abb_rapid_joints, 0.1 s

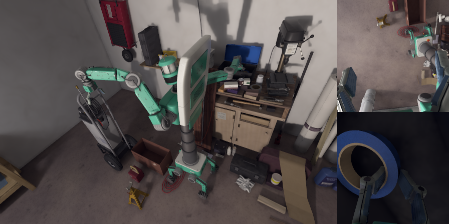R joints 100 134 87 49 69 79 -35, -249 -955 204, -20 -19 -96, 71 64 -28, 18. L joints 155 -8 -39 63 22 -102 -30, 480 400 671, 0 0 -100, 0 -100 0, 116. Torso joints 410. Base. Camera -579 923 1332, 47 -58 -66, -85 -50 -16
T_ROB_R: MoveAbsJ [100.1,133.7,86.6,48.6,69.2,78.6,-35.2], vmax, fine, tool0;
T_ROB_R: g_MoveTo 18.3;
T_ROB_L: MoveAbsJ [155.5,-8.4,-38.9,62.8,22.0,-101.6,-29.7], vmax, fine, tool0;
T_ROB_L: g_MoveTo 116.0;
Set_torso [410.4];
Set_base [0.0,0.0,0.0];

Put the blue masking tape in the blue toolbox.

T_ROB_R: MoveAbsJ [99.5,134.0,87.2,49.3,69.4,79.2,-35.0], vmax, fine, tool0;
T_ROB_R: g_MoveTo 0.0;
Set_base [0.0,-0.1,0.0];
